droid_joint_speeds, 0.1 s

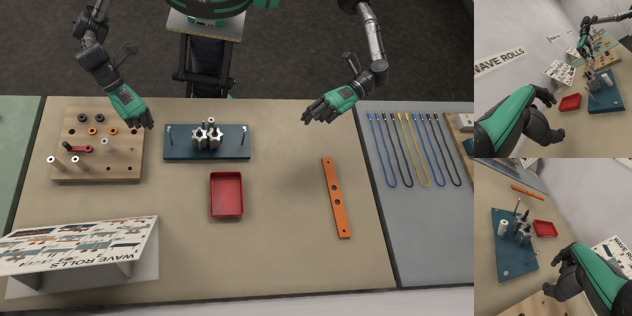R joints 33 33 -22 112 59 -83 -15, 477 -112 164, 4 6 -100, 59 80 8, 23, tips 15 20 124, 15 73 125, 6 44 74, -10 40 66, -22 39 59. L joints 128 111 -125 103 140 -58 -74, 403 400 215, 32 -38 -87, -55 67 -50, 53, tips 15 -13 124, 24 -81 126, 7 -80 126, -10 -40 66, -22 -39 60. Torso joints 321. Base. Camera 891 160 924, -41 3 -91, -13 99 9

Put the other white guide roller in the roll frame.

[-0.05, 0.23, 0.31, -0.43, 0.26, 0.12, -0.43, 0.76, 0.000, 0.000, 0.000, 0.000, 0.000, 0.000, 0.000, 0.000, 0.000, 0.000, 0.000, 0.000, 0.000, 0.000, 0.000, 0.00, 0.00, 0.00, 0.00, 0.00, 0.00, 0.00, 0.45, 0.000, 0.000, 0.000, 0.000, 0.000, 0.000, 0.000, 0.000, 0.000, 0.000, 0.000, 0.000, 0.000, 0.000, 0.000, 0.000, 0.000, 0.000, 0.00]
